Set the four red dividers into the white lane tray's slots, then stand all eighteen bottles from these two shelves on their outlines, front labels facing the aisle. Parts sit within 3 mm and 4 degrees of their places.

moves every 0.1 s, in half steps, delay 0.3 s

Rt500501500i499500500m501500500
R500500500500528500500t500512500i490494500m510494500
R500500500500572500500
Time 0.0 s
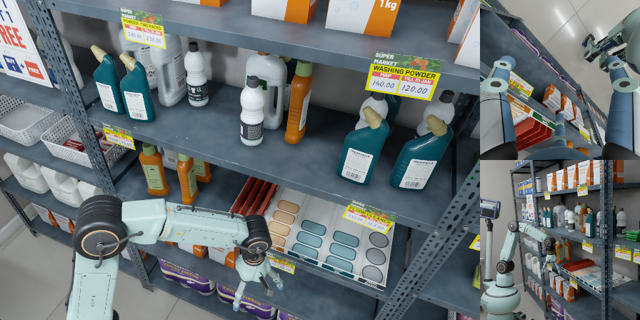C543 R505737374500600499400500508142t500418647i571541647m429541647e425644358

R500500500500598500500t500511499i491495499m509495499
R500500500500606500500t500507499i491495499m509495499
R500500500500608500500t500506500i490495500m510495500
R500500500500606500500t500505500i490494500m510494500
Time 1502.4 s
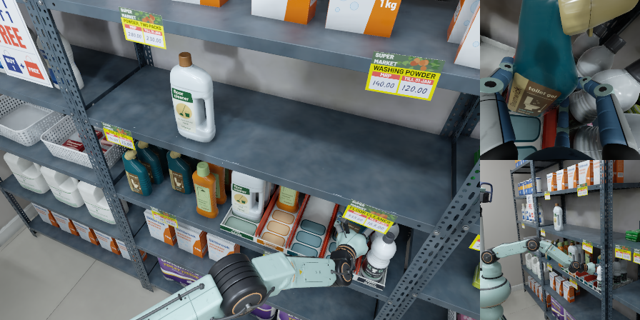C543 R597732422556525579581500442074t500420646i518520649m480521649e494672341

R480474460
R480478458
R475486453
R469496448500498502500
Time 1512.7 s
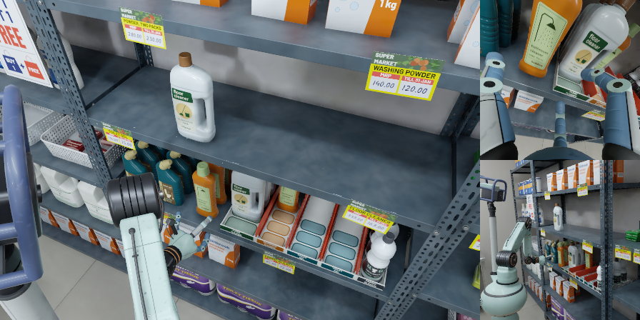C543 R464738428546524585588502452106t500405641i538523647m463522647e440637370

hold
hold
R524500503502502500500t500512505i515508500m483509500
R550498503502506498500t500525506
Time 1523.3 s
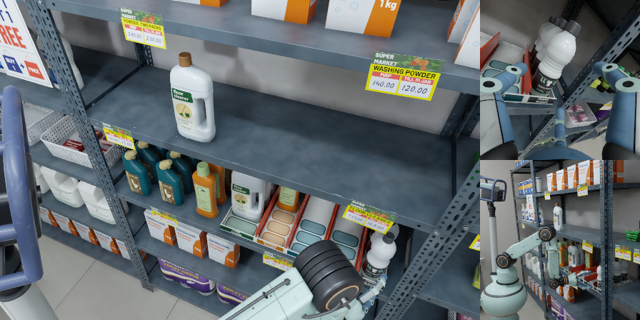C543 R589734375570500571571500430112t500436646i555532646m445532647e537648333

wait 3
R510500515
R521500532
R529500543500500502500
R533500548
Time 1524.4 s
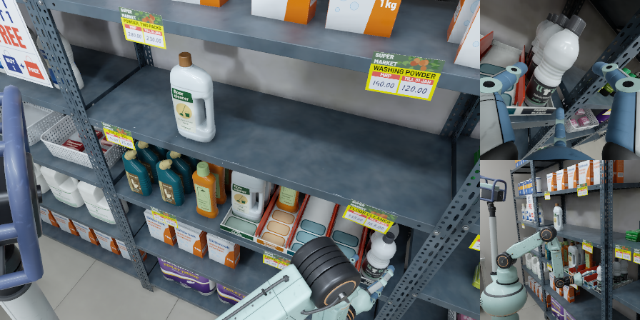C543 R596734384570500571571500430112t500436646i555532646m445532647e536649337

R527500527
R522500522
R513500513
hold
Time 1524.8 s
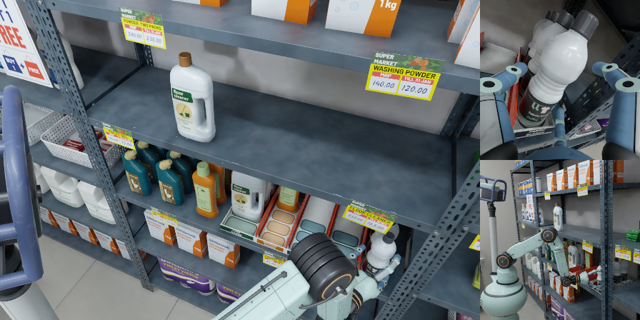C543 R604734392571500571571500429112t500436646i555532646m445532647e535651340

hold
hold
Rt500523500i482490500m517490500
Rt500529500i480489500m519489500
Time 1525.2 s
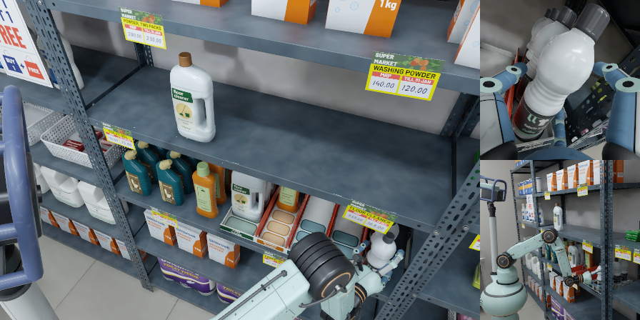C543 R607734395571500571571500429112t500436646i555532646m445532647e535652341

Rt500527500
Rt500523498i491495500m513492499
R500500498t500529494i488490499m517487497
Rt500531492m516487497
Rt500532490m513486497
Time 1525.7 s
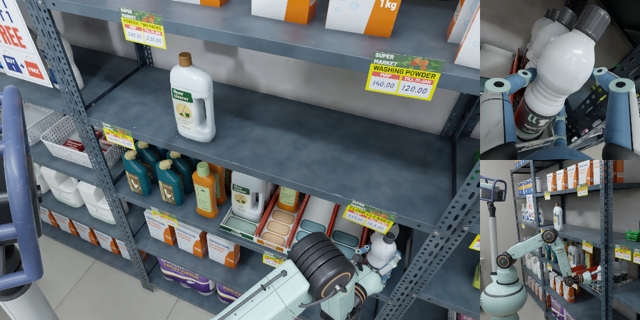C543 R607734395571500571571500429080t500454648i541526647m458526647e535652341

Rt500532490i491487499m511486498
Rt500532489m510485498
hold
hold
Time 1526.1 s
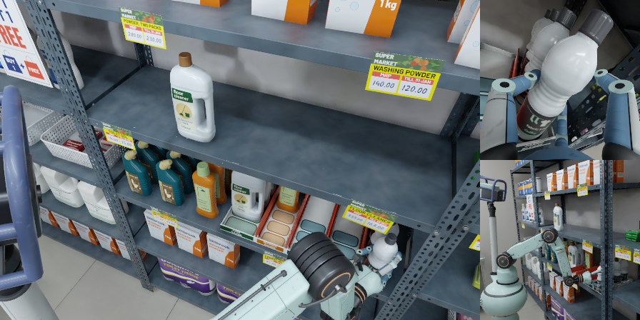C543 R607734395571500571571500429076t500460648i540529647m461529647e535652341

R500494500
R500488500
hold
R500492500
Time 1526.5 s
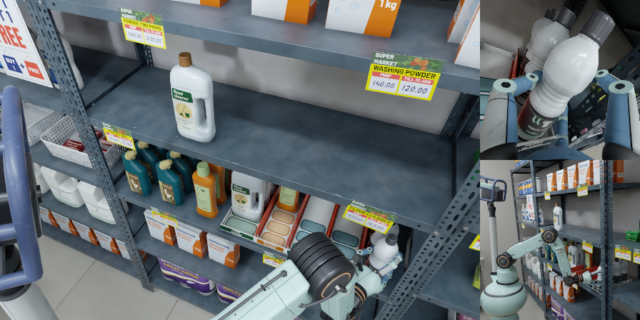C543 R607734395571500571571500429076t500462648i540530647m461530647e535652341

R500496500
hold
R500496500
hold
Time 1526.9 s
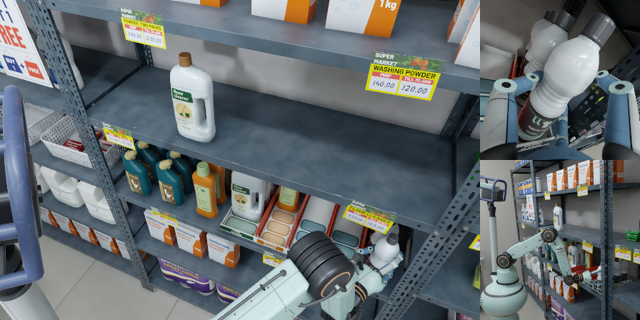C543 R607732395571500571571500429076t500463648i539531647m460531647e535651341

hold
hold
R498494500
R496490500
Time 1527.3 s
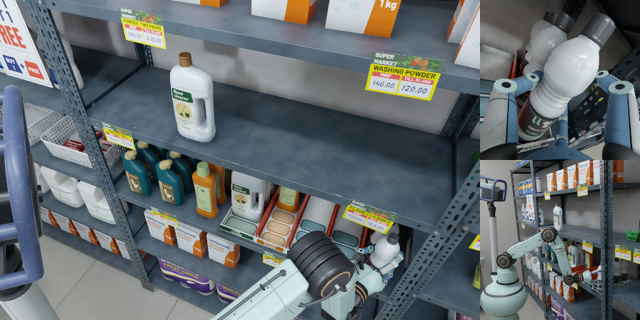C543 R607732395571500571571500429076t500463648i539531647m460531647e535651341

R496482498500500498500
R494474495500500496500
R489460489501500494500
R484452478501500494500
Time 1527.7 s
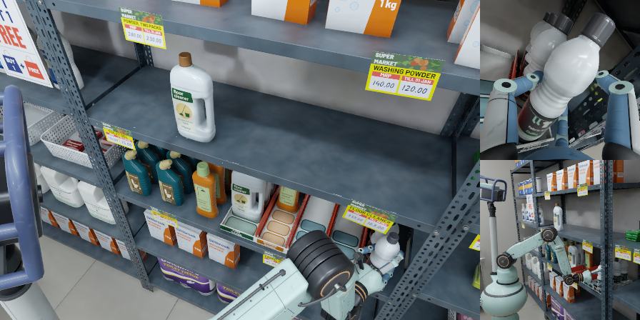C543 R607731395571500571571500429076t500463648i539531647m460531647e534650341

R476454459
R470462440
R472458428500502500500
R472448425
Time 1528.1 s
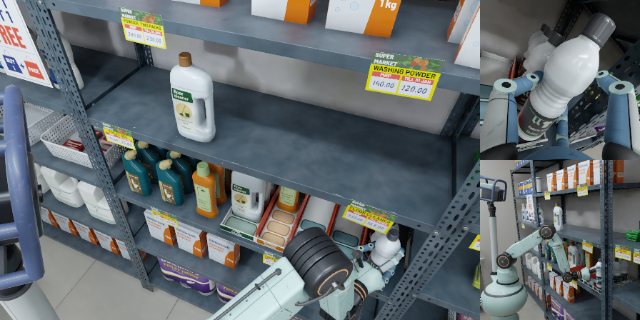C543 R604724392571497571570498429076t500463648i539531647m460531647e532644339

R473432435502502498500
R472414445502504498500
R472402463500504500500
R472394477
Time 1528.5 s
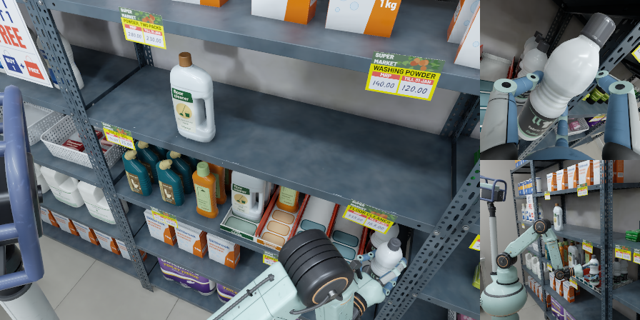C543 R599716380571498570570497429076t500463648i539532647m460531647e528633329

R471392493500502500500
R472392503500504500500
R466396512500504500500
R462398518502504498500
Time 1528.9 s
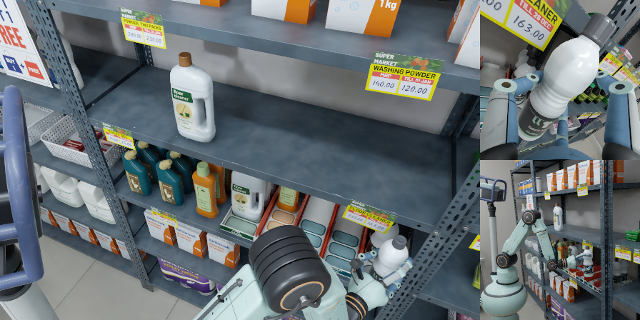C543 R592694369573497568568497427076t500464648i539532647m460531647e512617320

R453404523502506500500
R443410528500508500500
R430420533500508498500
R423430538500506500500
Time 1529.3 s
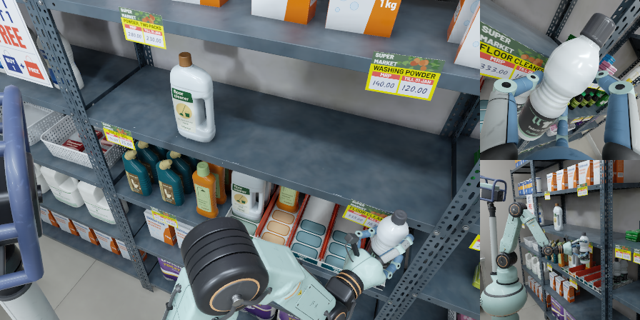C543 R585672371575497566566497425076t500464648i539532647m460531647e487605315

R421434540500504500500
R423436540
R433436545
R442436552502494500500
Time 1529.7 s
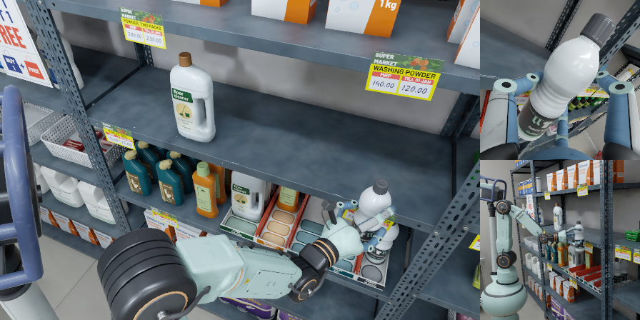C543 R570654378579497561561497421076t500464648i539532647m460531647e464600305

R455448559502492500500
R467462567500490500500
R471472579500488500500
R472480589500488500500
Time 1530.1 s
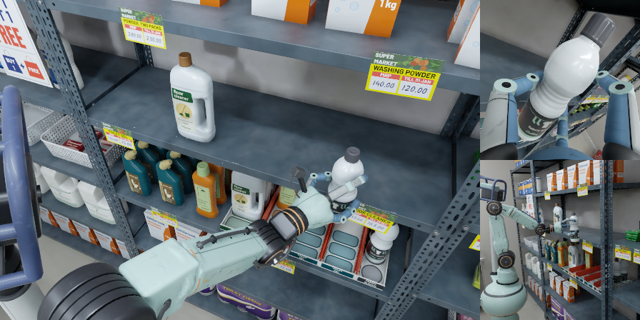C543 R555640388579497562561497421076t500464648i539532647m460531647e454600294

R473488598500488498500
R475492596500488498500
R479498578500490500500
R486504555502492500500
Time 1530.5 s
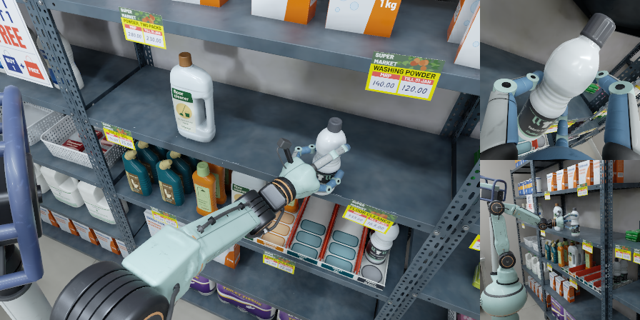C543 R549634403575497566566497425076t500464648i539532647m460531647e460600296

R493512525
R497518508
R498520500
R500520498
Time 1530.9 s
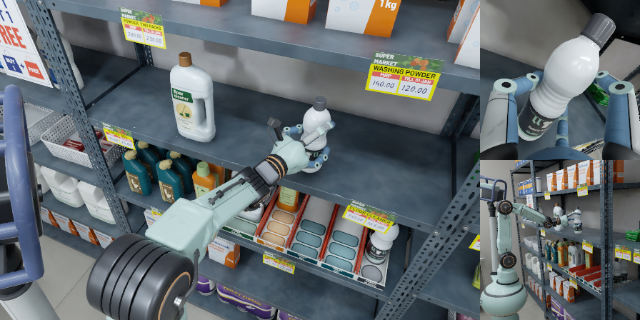C543 R544634423569497572572497431076t500464648i539532647m460531647e466600307

R500512498
hold
hold
hold
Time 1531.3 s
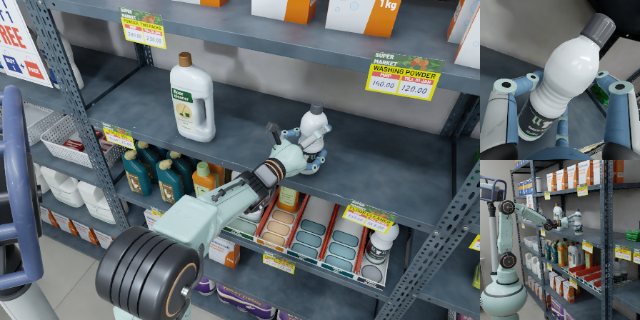C543 R543638424569496573573497431076t500464648i539532647m460531647e467601309

hold
hold
R500498500
hold
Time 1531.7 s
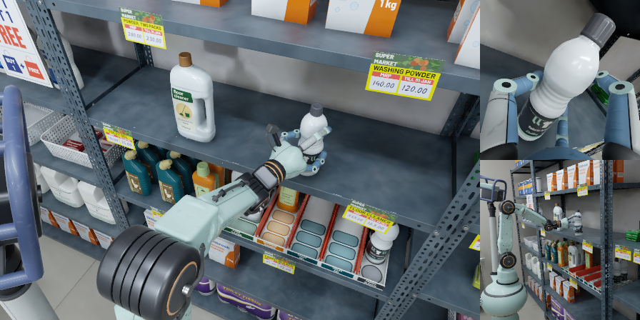C543 R543639424569496573573497431076t500464648i539532647m460531647e467601310

hold
R500500498
R500504498
hold
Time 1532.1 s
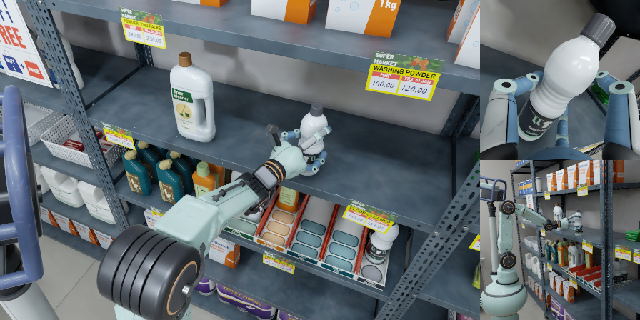C543 R543639424569496573573497431076t500464648i539532647m460531647e467601310

hold
hold
hold
hold
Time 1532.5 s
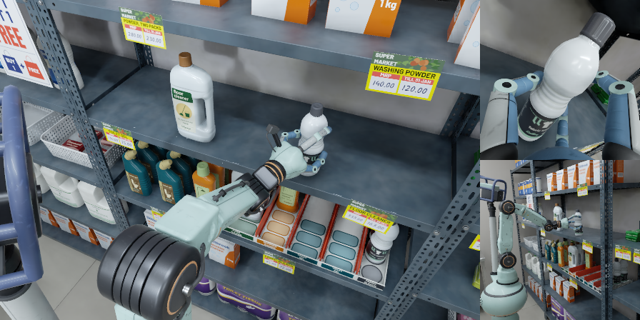C543 R543639424569496573573497431075t500464648i539532647m460531647e467601310

Rt500478499i514508500m486508500
Rt500473499i516509499m484509499
Rt500470499i520512497m479511497
Rt500481498i516510497m485508498
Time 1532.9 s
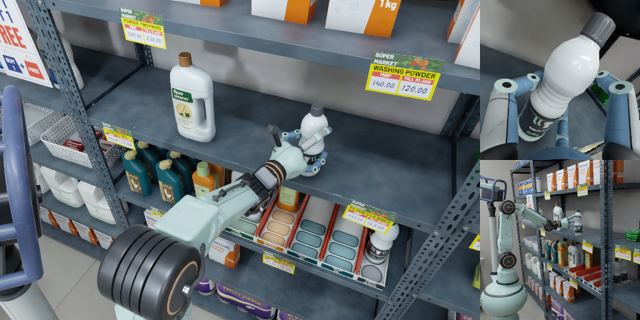C543 R543639424569496573573498431075t500465648i540532647m460532647e467601310

R500502500t500500499i510502499m491501500
Rt500509500i507498501m494498501
Rt500511501i506496501m494497501
hold
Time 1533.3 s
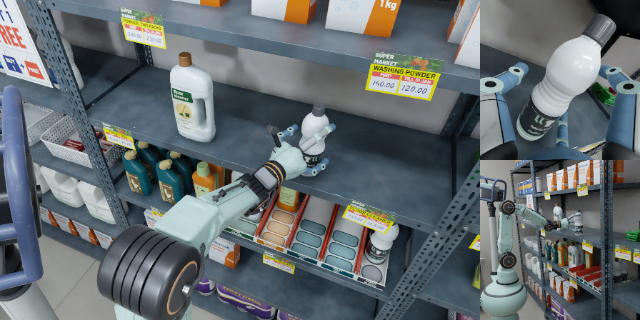C543 R543640424569496573573497431124t500435647i558543646m442542646e467601310

Rt500504500i502498500m497499500
Rt500503499
Rt500503499
hold
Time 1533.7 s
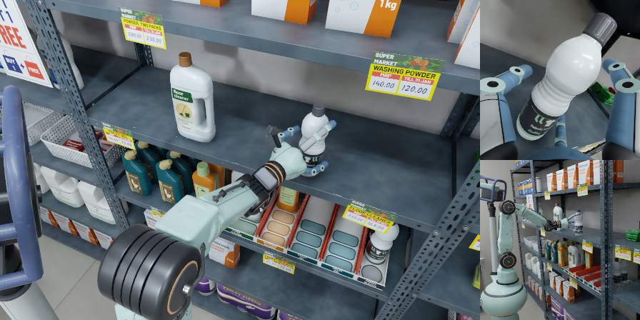C543 R543640424569496573573497431125t500444647i567541646m433540647e467601310

R498500498
R486500480
R474500461
R467500452
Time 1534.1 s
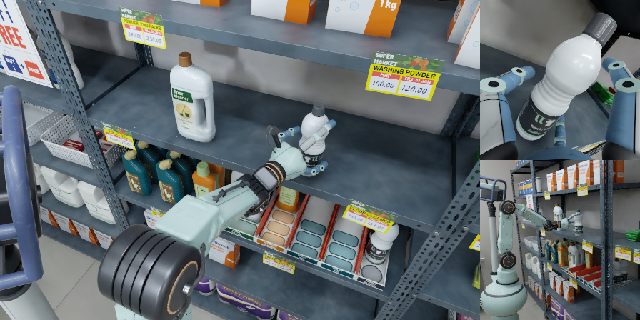C543 R543640424569496573573497431123t500448646i568539646m432540647e467601310

R469502450498498502500
R496510447498496502500
R526520445500496502500
R550528447500494500500
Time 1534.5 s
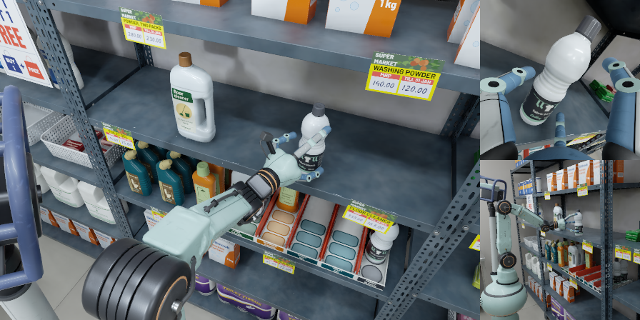C543 R538640417569496573573498431123t500448646i568539646m432540647e464600303

R564532451500492500500
R574538450500492500500
R578546448500492500500
R576552448500492502500
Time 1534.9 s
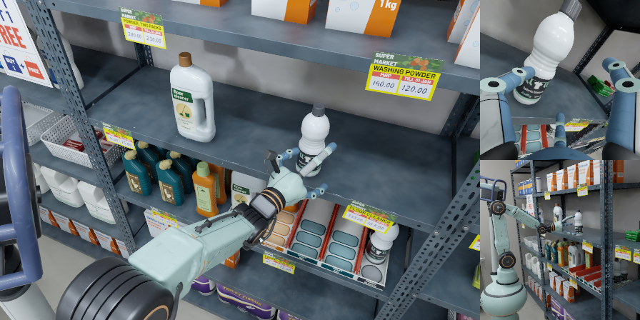C543 R542644405566497575575497434123t500448646i568539646m432540647e460600297

R574558448500492502500
R568566451500492500500
R559574454500494500500
R551582457
